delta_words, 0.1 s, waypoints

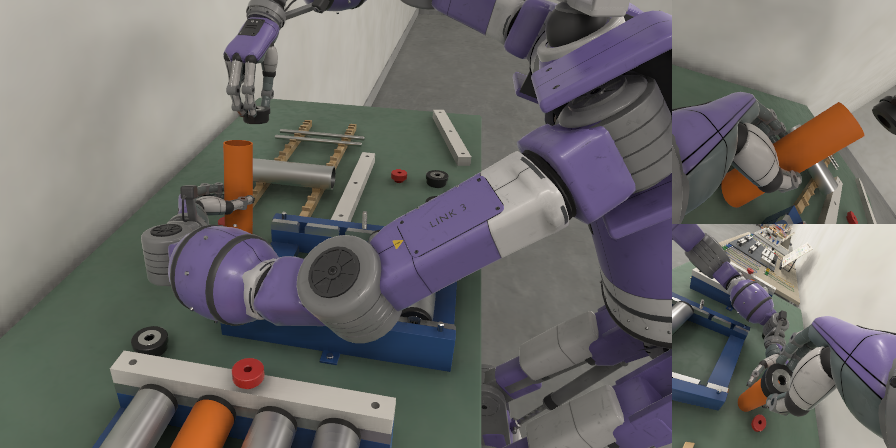R -128 308 897, -2 99 -15, -41 -14 -90, 40, tips 15 19 124, 24 73 125, 7 75 125, -10 42 56. L -167 451 852, 67 15 73, 74 -8 -67, 42, tips 15 -18 124, 21 -75 125, 4 -75 125, -13 -75 121. Base. Camera 1345, 0 51 86, 100 -1 0

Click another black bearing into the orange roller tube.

R left 40 down 12 near 11 tipnear 1 cw 5 close 15t501520496i499490498m500490498r500500501 L right 0 tipaway 0 close 15t501476494i499513497m500507498r500503500 B500500500
